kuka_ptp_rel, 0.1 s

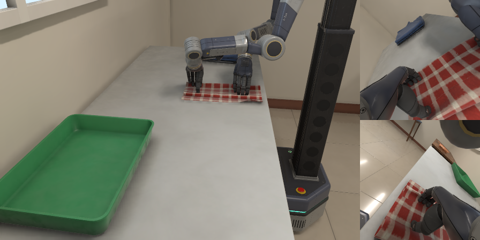R joints -54 16 -7 73 22 -56 -34, 258 220 17, 0 2 -100, 4 100 2, 53, tips 15 14 124, 21 81 125, 4 84 125, -12 80 121, -28 82 110. L joints 27 26 -16 61 43 -94 -99, 462 216 17, -3 -1 -100, -5 100 -1, 70, tips 15 -2 124, 21 -87 125, 4 -88 125, -13 -88 122, -27 -88 109. Torso joints 660. Base. Camera 341 1494 531, 14 -87 -47, -99 -16 0

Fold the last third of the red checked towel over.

R: PTP_REL {A1 0.01, A2 -0.03, A3 0.00, A4 0.05, A5 0.01, A6 0.00, A7 -0.01}
R: GRIP(67.2)
R: SET_thumb({thumb_x 0.0, thumb_y -1.9, thumb_z 0.0})
R: SET_middle({middle_x 0.0, middle_y 1.1, middle_z 0.2})
R: SET_ring({ring_x 0.0, ring_y 1.3, ring_z 0.0})
L: GRIP(76.5)
L: SET_little({little_x -0.9, little_y -2.3, little_z -0.5})
